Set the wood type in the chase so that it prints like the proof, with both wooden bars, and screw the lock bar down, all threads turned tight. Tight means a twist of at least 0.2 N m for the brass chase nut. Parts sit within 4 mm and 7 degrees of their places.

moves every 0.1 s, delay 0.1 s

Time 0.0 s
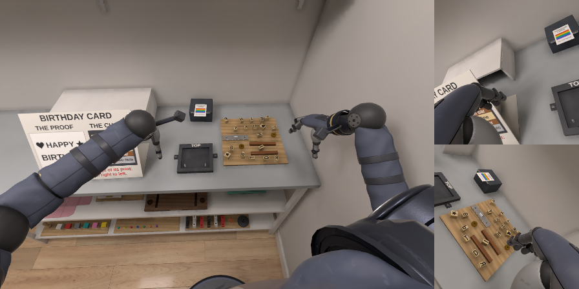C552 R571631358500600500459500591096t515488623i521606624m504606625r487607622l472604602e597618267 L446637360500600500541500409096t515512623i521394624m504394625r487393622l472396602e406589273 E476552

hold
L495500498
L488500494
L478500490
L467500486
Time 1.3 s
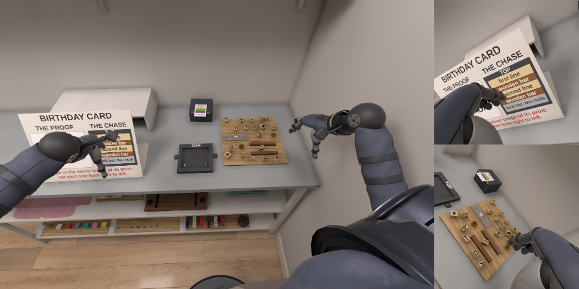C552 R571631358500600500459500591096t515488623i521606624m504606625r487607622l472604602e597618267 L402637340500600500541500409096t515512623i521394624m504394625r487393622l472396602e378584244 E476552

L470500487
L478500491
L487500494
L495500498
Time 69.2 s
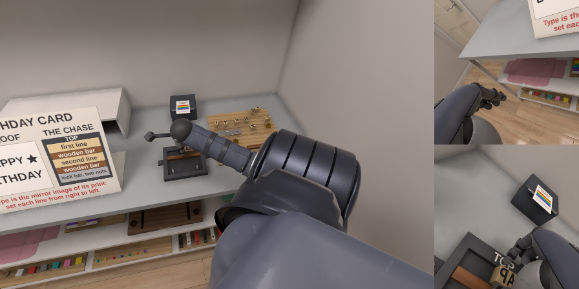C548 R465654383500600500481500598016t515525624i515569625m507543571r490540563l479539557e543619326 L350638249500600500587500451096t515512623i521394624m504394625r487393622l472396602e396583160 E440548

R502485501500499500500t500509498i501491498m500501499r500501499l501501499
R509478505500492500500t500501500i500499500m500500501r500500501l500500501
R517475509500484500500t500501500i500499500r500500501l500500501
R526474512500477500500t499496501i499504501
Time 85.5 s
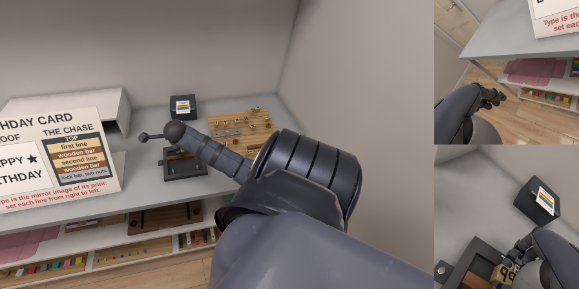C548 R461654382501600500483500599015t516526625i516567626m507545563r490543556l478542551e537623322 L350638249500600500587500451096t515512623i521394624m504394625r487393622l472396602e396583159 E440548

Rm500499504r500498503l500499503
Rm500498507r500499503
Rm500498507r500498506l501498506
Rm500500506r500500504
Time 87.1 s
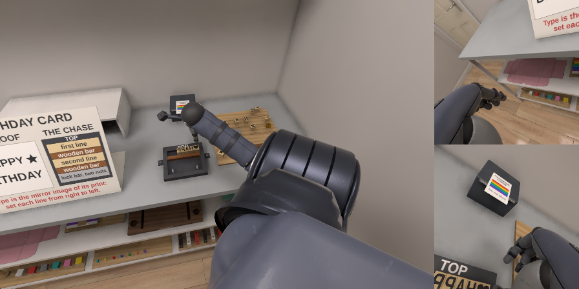C548 R482644393500600500508500600021t515522625i515572625m507543574r490540566l479539559e544620324 L350638249500600500587500451096t515512623i521394624m504394625r487393622l472396602e396583159 E440548

R546495524500519499500e509496502
R547496524500519499500e507495503
R547497524500520500500e505495504
R547498525500521500500e503495506
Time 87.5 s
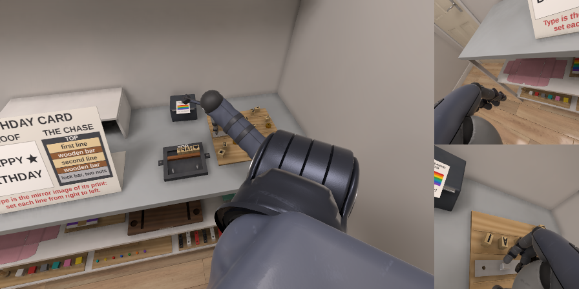C548 R506642405500600500541501591021t515522625i515572625m507543574r490540566l479539559e549617325 L350638249500600500587500451096t515512623i521394624m504394625r487393622l472396602e396583159 E440548

R547499525500521499500e502494508
R547499524501520499500
R547500524501520499500
R547502524500519499500
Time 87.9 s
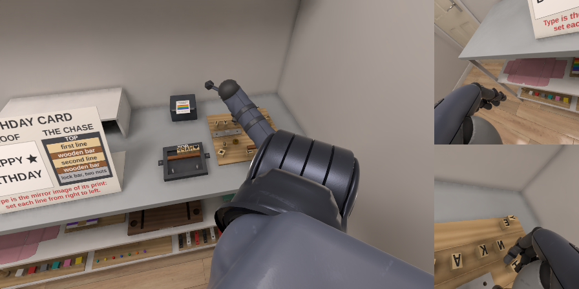C548 R527642416500600500567500574021t515522625i515572625m507543574r490540566l479539559e549614329 L350638249500600500587500451096t515512623i521394624m504394625r487393622l472396602e396583159 E440548

R547502525500519500500
R546503524501518500500
R545505523501516499500
R539506520500513499500
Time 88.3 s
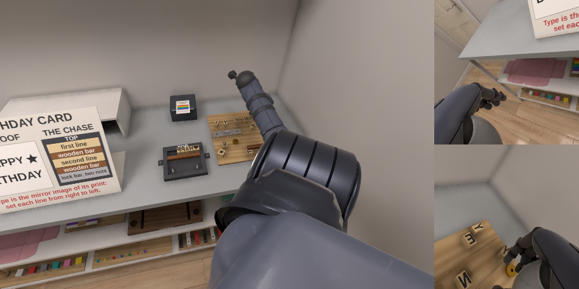C548 R548644427499600500585501553021t515522625i515572625m507543574r490540566l479539559e548609336 L350638249500600500587500451096t515512623i521394624m504394625r487393622l472396602e396583159 E440548

R529506515500509499500e501485514
R520506510501506499500
R511506506
R505505503501501500500
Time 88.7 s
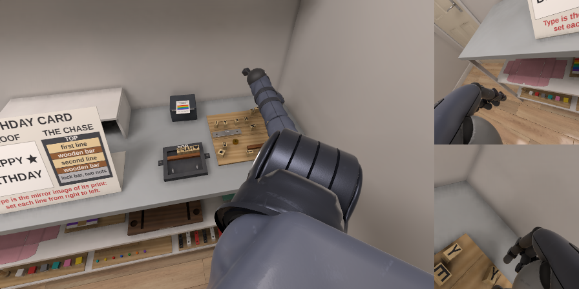C548 R557647432500600500590500544021t515522625i515572625m507543574r490540566l479539559e548604341 L350638249500600500587500451096t515512623i521394624m504394625r487393622l472396602e396583159 E440548

R502502501
hold
hold
hold
R500507500
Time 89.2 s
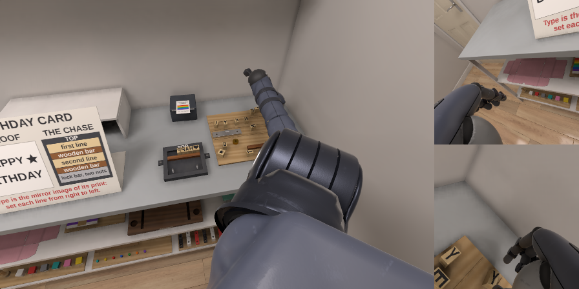C548 R558647432500600500590500544021t515522625i515572625m507543574r490540566l479539559e548604341 L350638249500600500587500451096t515512623i521394624m504394625r487393622l472396602e396583159 E440548

R499513500
R499514500
R500511500
R501508500
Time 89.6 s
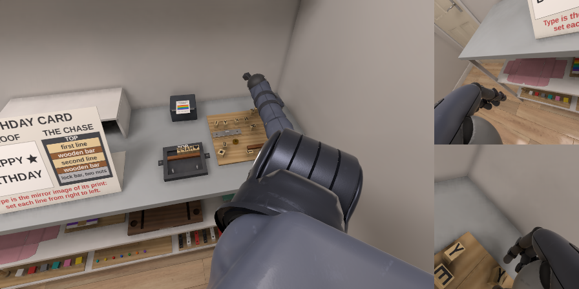C548 R558653432500600500590500544021t515522625i515572625m507543574r490540566l479539559e547605341 L350638249500600500587500451096t515512623i521394624m504394625r487393622l472396602e396583159 E440548

R500506500
hold
hold
hold
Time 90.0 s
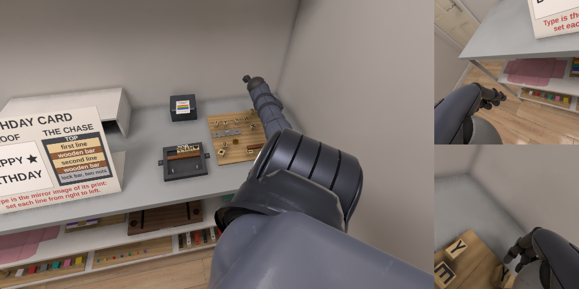C548 R558655433500600500590500544021t515522625i515572625m507543574r490540566l479539559e547605341 L350638249500600500587500451096t515512623i521394624m504394625r487393622l472396602e396583159 E440548

Rt500506500i500496500
hold
Rt500505500i500496500
Rt500505500i500496500
Rt500505500i500496500
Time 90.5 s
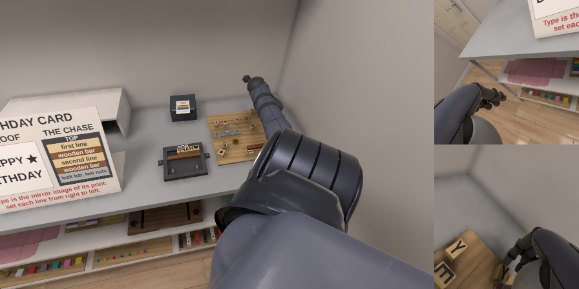C548 R558655433500600500590500544013t515528625i515568625m507543574r490540566l479539559e547605341 L350638249500600500587500451096t515512623i521394624m504394625r487393622l472396602e396583159 E440548

Rt500502500i500495500
Rt500503499i500496499
Rt501508498i501492498m500500497r500501498l500500498
Rt501512496i502490497r500500497
Rm500500497r500500497l501500497
Rt501512497i502488497m500500497r500500497
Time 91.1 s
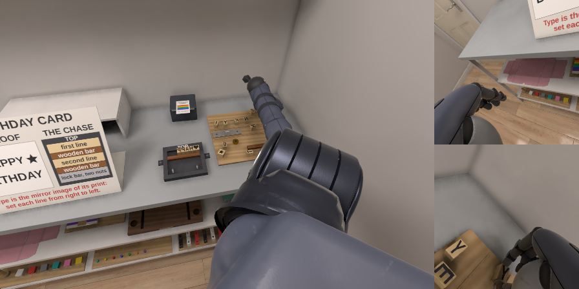C548 R558655432500600500590500544010t515530624i515565625m507543572r490541564l479539558e547605340 L350638249500600500587500451096t515512623i521394624m504394625r487393622l472396602e396583159 E440548

Rm500500497r500500497l501501498
Rm500500497r500500497l500500498
hold
Rm500500497r500501497l500500498
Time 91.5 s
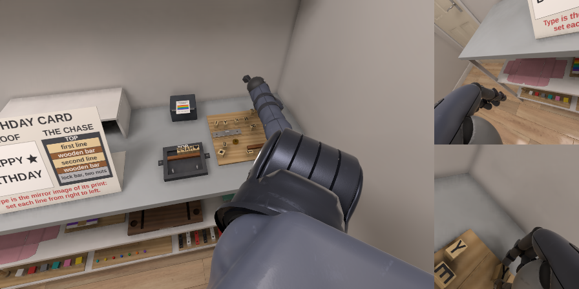C548 R558655432500600500590500544010t515530624i516565625m507543568r490540560l479539554e547605340 L350638249500600500587500451096t515512623i521394624m504394625r487393622l472396602e396583159 E440548

R500496500
R500490500m500500497r500501498l500501498
R496483498500499500500
R488477494500497500500m500501498r500501498
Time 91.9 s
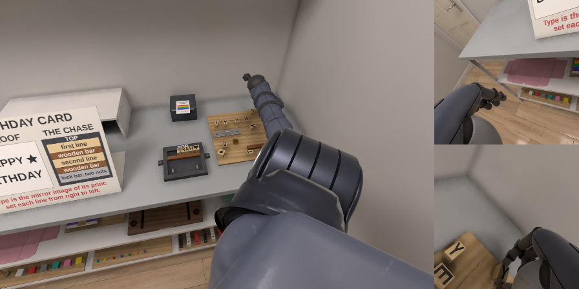C548 R557650432500600500590500545010t515530624i516565625m507543564r490541558l478540552e547605340 L350638249500600500587500451096t515512623i521394624m504394625r487393622l472396602e396583159 E440548

R477479488500494500500l500501499
R464485481500489500500
R456490478499485500500m500501499r499501499l500501499
R454493477499484500500e502513485
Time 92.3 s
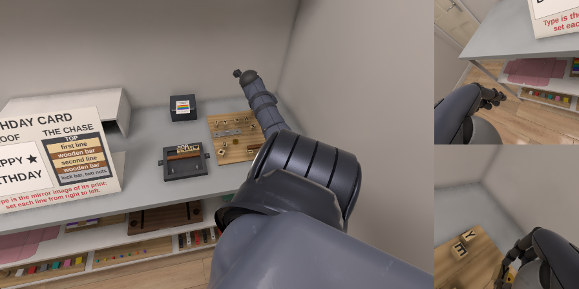C548 R542643425500600500582500558010t515530624i516565625m507545563r490542556l478541551e548610335 L350638249500600500587500451096t515512623i521394624m504394625r487393622l472396602e396583160 E440548

R454495476499483500500e503511486
R454496476499482500500e501510487
R453497477500481501500e499509489
R453498477500480501500
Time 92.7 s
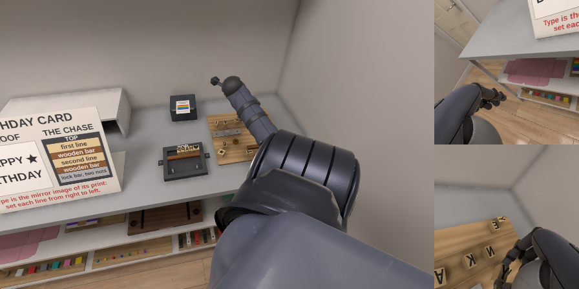C548 R522641414500600501563499578010t515530624i516565625m507545562r490543556l478542551e549615329 L350638249500600500587500451096t515512623i521394624m504394625r487393622l472396602e396583159 E440548

R453498477499480500500
R453499476499480500500
R454499477500480501500
R454500477500480501500
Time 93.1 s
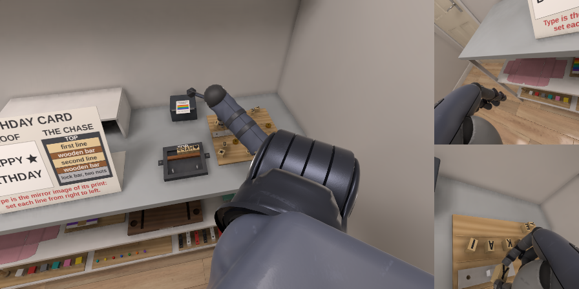C548 R501640404500600500536499593010t515530624i516565625m507545562r490543556l478542551e547618326 L350638249500600500587500451096t515512623i521394624m504394625r487393622l472396602e396583159 E440548

R453501476499481501500e494502500
R453502477500481501500
R454503477500482500500
R454504477499483500500
